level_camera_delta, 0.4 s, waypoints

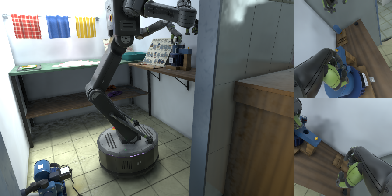R 322 -10 1333, 1 100 0, 87 0 50, 23, tips 17 21 106, 17 73 107, 6 44 74, -10 40 66, -21 39 60. L 247 61 1576, -1 100 1, -71 -1 70, 8, tips 18 -30 106, 18 -63 107, 6 -43 67, -10 -40 60, -21 -40 54. Base. Camera 1027, -1 32 95, 100 3 0

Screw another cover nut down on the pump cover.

R501500500500500500501t500500500i500501500m500500500r500500500l500500500 L498500500501400500499t499498500i500502500m500500506r500500505l500501505 B500500500
